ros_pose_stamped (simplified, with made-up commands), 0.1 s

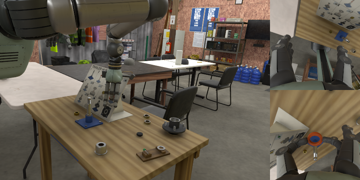R 494 -188 141, 0 0 -100, -90 -44 0, 36, tips 0 -28 128, 23 80 145, 0 26 130, -23 85 143. L 521 206 356, 0 0 -100, 0 -100 0, 126, tips 0 76 145, 23 -74 147, 0 -74 147, -23 -74 147. Base. Camera -287 -749 459, 84 48 -27, 51 -86 6
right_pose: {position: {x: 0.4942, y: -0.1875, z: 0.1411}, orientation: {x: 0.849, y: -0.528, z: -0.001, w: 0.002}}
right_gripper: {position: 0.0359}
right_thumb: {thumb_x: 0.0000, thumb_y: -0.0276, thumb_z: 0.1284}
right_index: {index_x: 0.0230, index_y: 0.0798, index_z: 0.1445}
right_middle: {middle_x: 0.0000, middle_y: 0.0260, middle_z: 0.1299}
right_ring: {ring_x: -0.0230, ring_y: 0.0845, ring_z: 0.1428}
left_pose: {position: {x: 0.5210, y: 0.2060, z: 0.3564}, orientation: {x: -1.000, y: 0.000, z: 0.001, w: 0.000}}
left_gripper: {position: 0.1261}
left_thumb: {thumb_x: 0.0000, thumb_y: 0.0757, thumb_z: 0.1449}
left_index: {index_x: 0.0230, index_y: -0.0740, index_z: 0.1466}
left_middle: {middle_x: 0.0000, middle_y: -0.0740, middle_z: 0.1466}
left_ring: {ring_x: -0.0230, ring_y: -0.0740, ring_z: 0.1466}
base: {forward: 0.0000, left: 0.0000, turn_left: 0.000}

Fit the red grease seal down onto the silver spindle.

right_pose: {position: {x: 0.4766, y: -0.1445, z: 0.1533}, orientation: {x: 0.850, y: -0.527, z: -0.004, w: 0.002}}
right_gripper: {position: 0.0212}
right_thumb: {thumb_x: 0.0000, thumb_y: -0.0237, thumb_z: 0.1272}
right_index: {index_x: 0.0230, index_y: 0.0794, index_z: 0.1447}
right_middle: {middle_x: 0.0000, middle_y: 0.0185, middle_z: 0.1276}
right_ring: {ring_x: -0.0230, ring_y: 0.0889, ring_z: 0.1398}
left_pose: {position: {x: 0.5209, y: 0.2061, z: 0.3563}, orientation: {x: -1.000, y: 0.000, z: 0.000, w: 0.000}}
base: {forward: 0.0001, left: 0.0001, turn_left: 0.000}
